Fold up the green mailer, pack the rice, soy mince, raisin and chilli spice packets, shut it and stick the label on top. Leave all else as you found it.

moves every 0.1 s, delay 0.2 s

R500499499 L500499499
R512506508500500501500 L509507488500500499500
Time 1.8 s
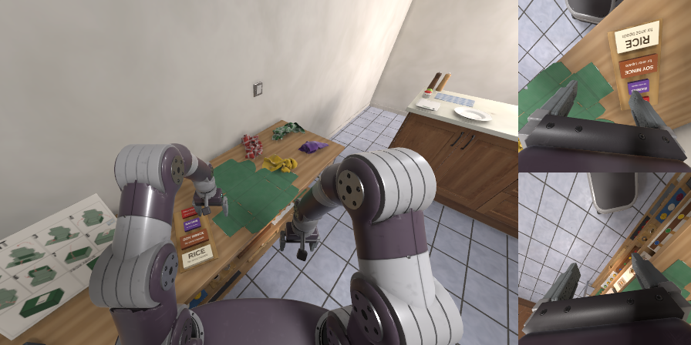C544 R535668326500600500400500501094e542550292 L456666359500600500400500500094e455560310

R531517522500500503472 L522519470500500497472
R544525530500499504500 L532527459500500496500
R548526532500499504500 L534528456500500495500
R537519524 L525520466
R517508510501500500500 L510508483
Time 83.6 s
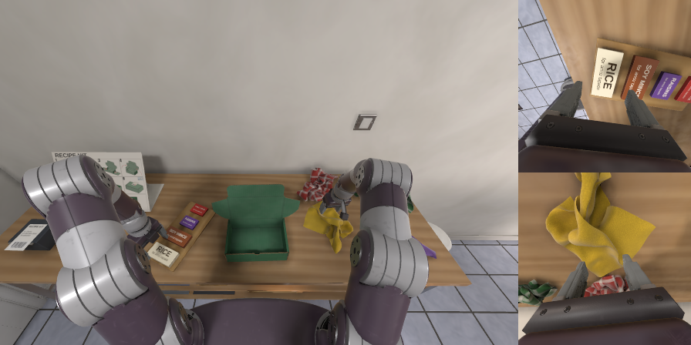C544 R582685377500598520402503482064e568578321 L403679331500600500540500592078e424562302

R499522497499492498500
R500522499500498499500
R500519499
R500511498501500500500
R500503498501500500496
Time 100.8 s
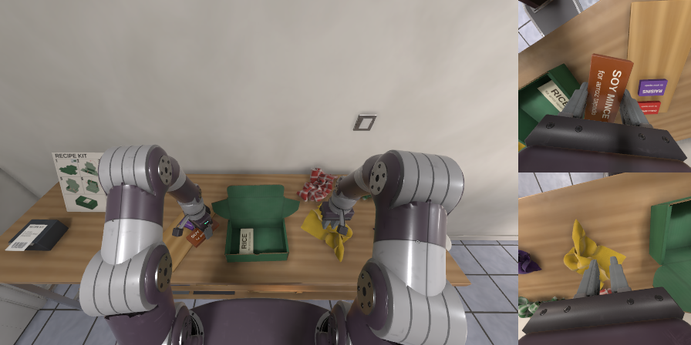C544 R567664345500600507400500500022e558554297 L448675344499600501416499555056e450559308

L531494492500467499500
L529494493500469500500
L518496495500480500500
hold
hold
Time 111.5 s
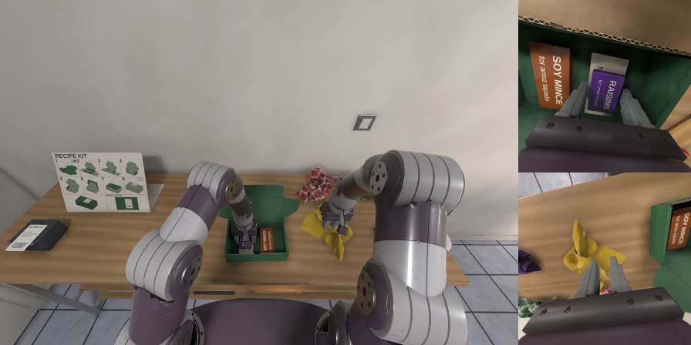C544 R567664345500600507400500500022e557554297 L488698347500600500400500497060e477578319

L499471499
L497446500500502500500
L484440498500511500500
L469446496499520500500
L457458495499528500500
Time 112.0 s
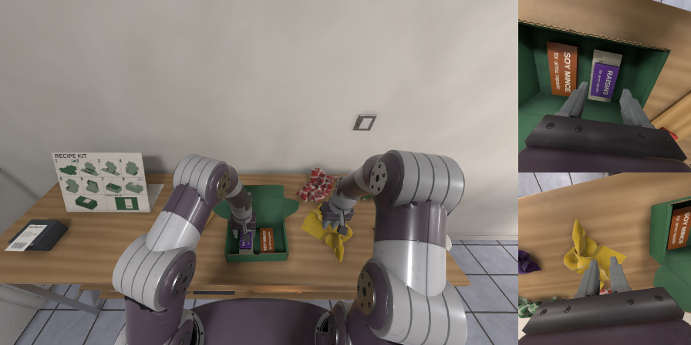C544 R567664345500600507400500500022e557554297 L486683347500600501400500500060e474569313

L450468495499533501503
L448474496500535501500
L449477498500536501500
L452483503499536501500
L456490509499536501500
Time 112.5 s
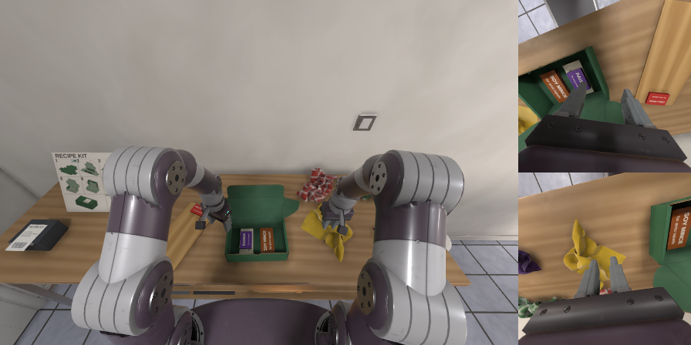C544 R567664346500600507400500500022e558554298 L465665346501600501412501548063e459554301

L461500518500536501500
L466509525501535501503
L472519534501535502500
L477528542501536502500
L480534546500536501500
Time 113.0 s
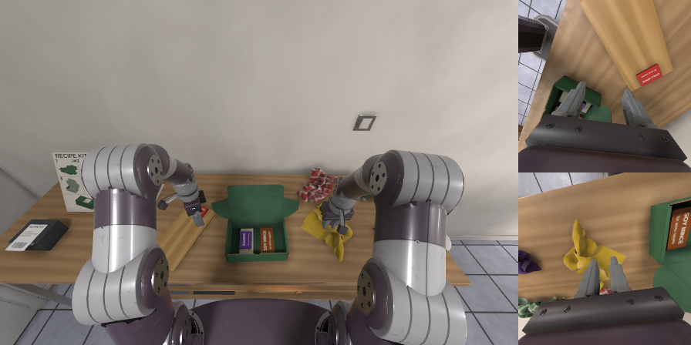C544 R567664346500600507400500500022e558554298 L443662353501600500461501592066e449556304

L482536549501535500504
L482537550502535500500
L483535546502533500500
L490522528502521501500
L497508509502508501500
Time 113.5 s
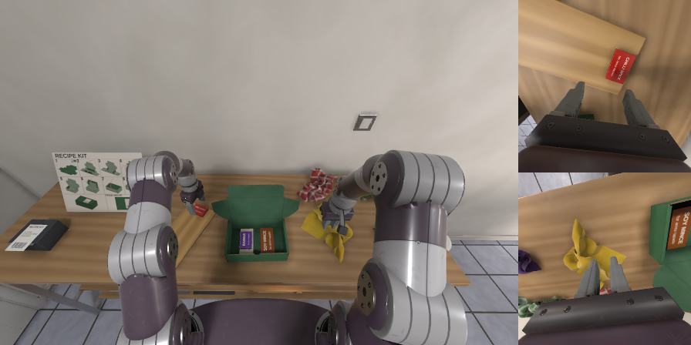C544 R567664345500600507400500500022e558554297 L431682380501600498533501594070e442580325

hold
hold
hold
hold
hold
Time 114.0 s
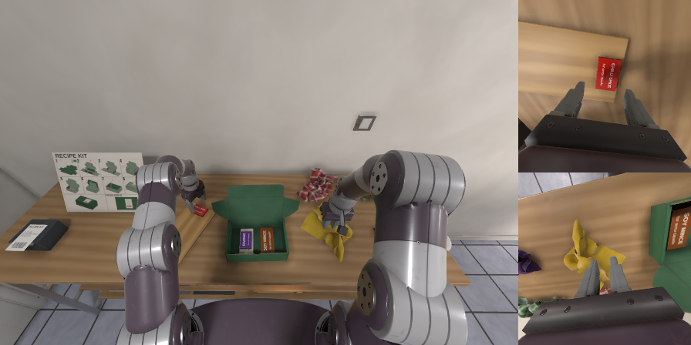C544 R567664345500600507400500500022e558554297 L429686385500600500545500589070e440588330

hold
L500498499
hold
L500502499
L501520500500498500500
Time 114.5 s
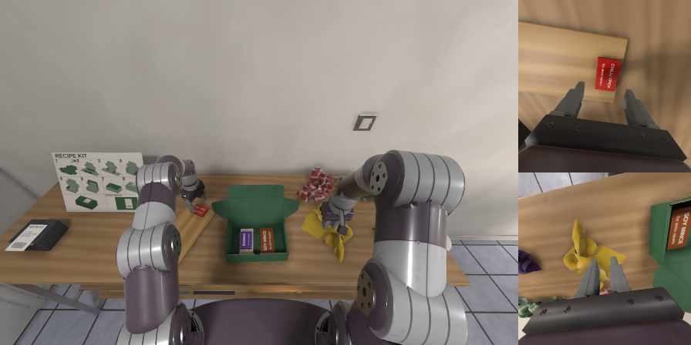C544 R567664345500600507400500500022e558554297 L429686385500600500545500590070e440588330

L502536501500496500492
L502536500
L501526499
L501512498
L500503498501500500478
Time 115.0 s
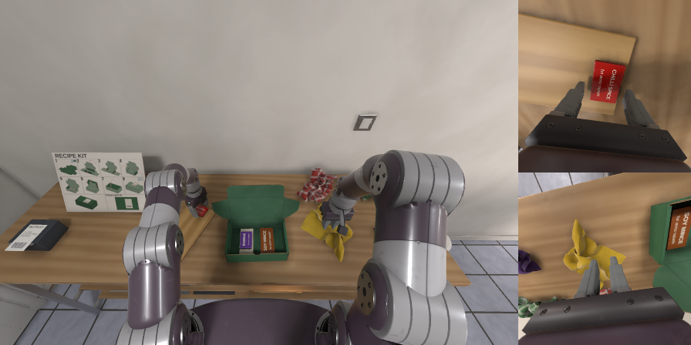C544 R568664345500600507400500500022e558554297 L430699386500600499541501591070e440597333

hold
L500499499
hold
L500494499
L500472498500498500490
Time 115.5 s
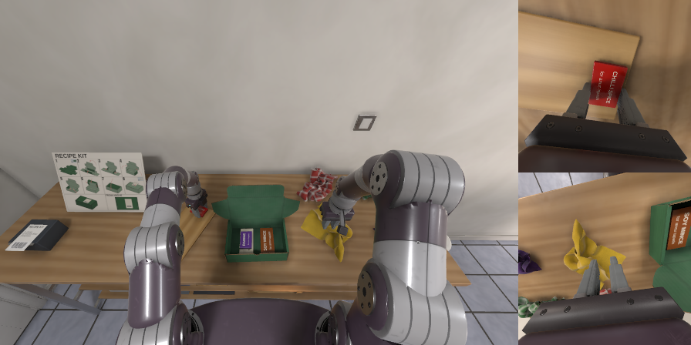C544 R567664345500600507400500500022e558554297 L430701386500600500541500591048e440600333

L498450494500496500500
L492448479500486500500
L485459462499475500500
L481473452498470500500
L480483450498467499500
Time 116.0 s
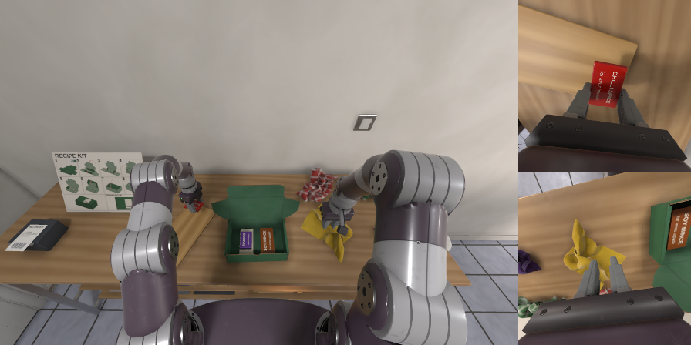C544 R567664345500600507400500500022e558554297 L428685382500600501532499595048e440585327

L483487451499466500500
L487488453499466500500
L496489458499466500500
L506490464499466500500
L517492472498466500500
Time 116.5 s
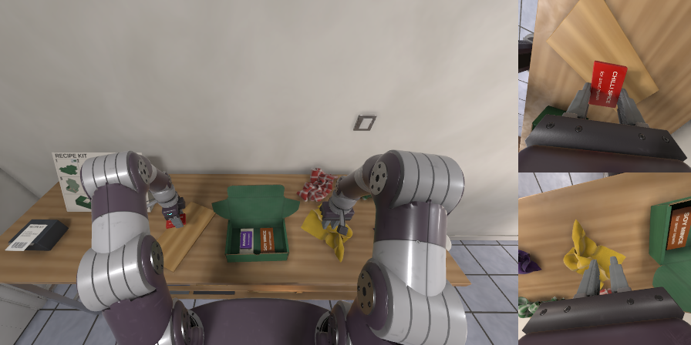C544 R568664345500600507400500500022e558554297 L419675355500600501466499594048e435567312

L527495479499466499500
L539497486499467499500
L549498491499467500500
L556499495500466500500
L559500497500466499500
